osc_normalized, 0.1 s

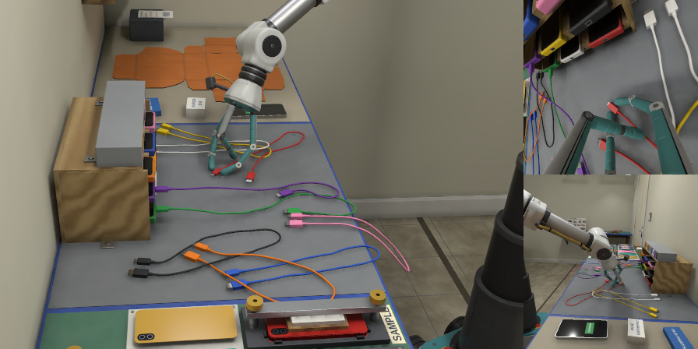R 576 -399 865, 52 26 -82, -73 -36 -58, 44, tips 0 53 155, 14 7 199, -15 8 199. Base. Camera 1139 751 1596, -44 -74 -50, -87 48 5

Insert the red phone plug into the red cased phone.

[0.000, 0.000, 0.000, 0.000, 0.000, 0.000, 0.39, 0.000, 0.000, 0.000, 0.000, 0.000, 0.000, 0.000, 0.000, 0.000, 0.000, 0.000, 0.000]
